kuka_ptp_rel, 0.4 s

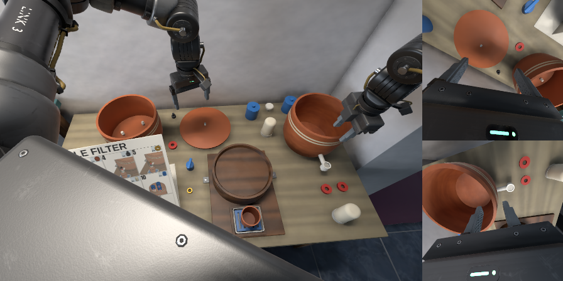R joints 97 17 -115 74 -66 11 29, 624 -178 197, 6 4 -100, -87 -49 -7, 44. L joints 104 35 -126 97 -61 8 21, 539 310 191, 0 0 -100, -77 64 0, 102. Torso joints 736. Base. Head 26 57. Camera 113 30 718, 49 23 -84, 43 -90 0

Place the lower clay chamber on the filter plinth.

R: PTP_REL {A1 -1.05, A2 -0.30, A3 -0.23, A4 -0.71, A5 0.67, A6 -0.54, A7 -0.27}
L: PTP_REL {A1 -0.01, A2 -0.04, A3 0.00, A4 -0.07, A5 0.00, A6 0.04, A7 -0.03}
